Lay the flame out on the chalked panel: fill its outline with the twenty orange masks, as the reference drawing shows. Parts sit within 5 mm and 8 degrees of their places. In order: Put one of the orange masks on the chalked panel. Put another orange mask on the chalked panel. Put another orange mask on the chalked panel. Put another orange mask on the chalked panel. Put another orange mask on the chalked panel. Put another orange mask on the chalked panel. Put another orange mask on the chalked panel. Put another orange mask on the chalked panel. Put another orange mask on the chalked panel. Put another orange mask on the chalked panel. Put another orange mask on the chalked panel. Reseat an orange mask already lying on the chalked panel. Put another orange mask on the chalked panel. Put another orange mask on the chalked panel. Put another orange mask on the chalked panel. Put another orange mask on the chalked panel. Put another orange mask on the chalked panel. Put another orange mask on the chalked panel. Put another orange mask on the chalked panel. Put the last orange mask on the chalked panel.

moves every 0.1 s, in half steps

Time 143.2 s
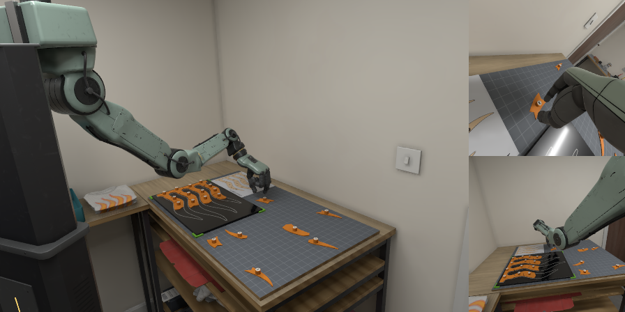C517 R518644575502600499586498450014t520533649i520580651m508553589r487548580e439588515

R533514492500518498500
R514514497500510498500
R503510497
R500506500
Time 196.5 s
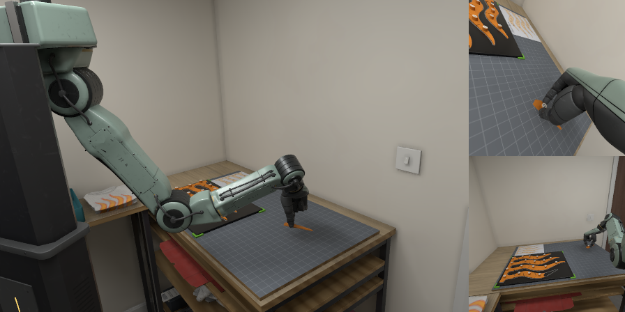C517 R535639499502600503532497595002t519541648i522571650m508553582r487549573e447607459

R386502556
R386502556500498502500
R386502558
R386502558500496502500
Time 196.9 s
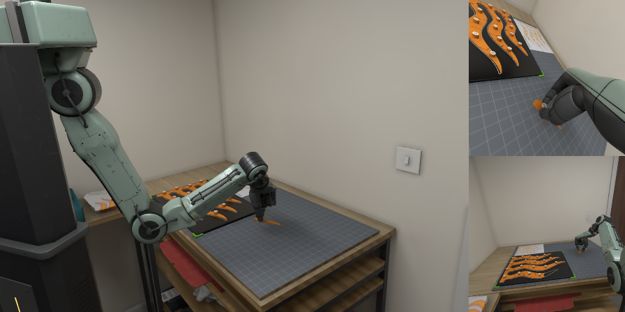C517 R510639512502600502531497595002t519541648i522571650m508553582r487549573e427615461

R388500555
R388500555
R388502557t501504499m500500499r500501499
R388502557500498502500
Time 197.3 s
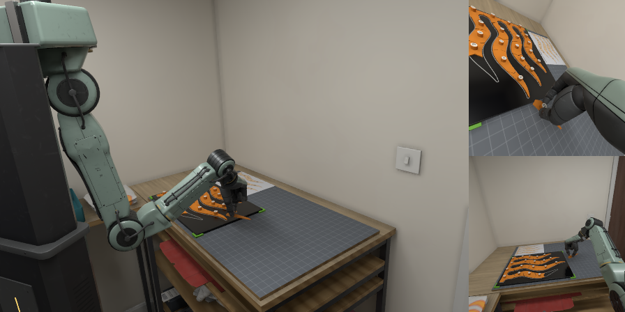C517 R488639522501600502530498595002t519541648i522571650m508553582r487549573e410619459

R388500557
R390500557502498501500
R392504554502496501500
R397508551
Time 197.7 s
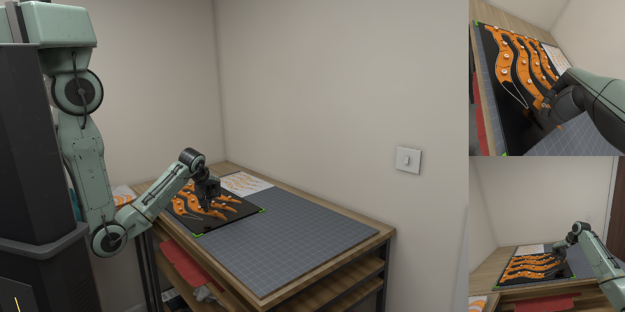C517 R461640536501600502528498596002t520541648i522571650m508553581r487550572e398620453

R408516546
R423522539
R445528527
R471528515502498501500
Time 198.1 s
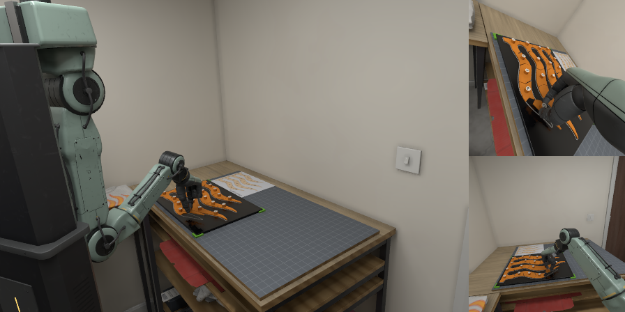C517 R444643544501600502528498596002t520541648i522571650m508553581r487550572e394619447

R489524507
R497518503
R500512500500500500500
R500508500
